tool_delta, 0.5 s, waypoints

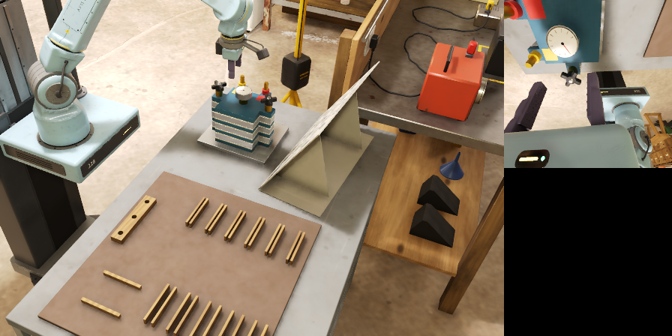R -27 705 1187, 1 100 0, -25 0 -97, 59. Base. Camera 962, 3 66 75, 100 -4 0

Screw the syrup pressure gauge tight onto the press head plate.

R450513461500500500500 B500500500
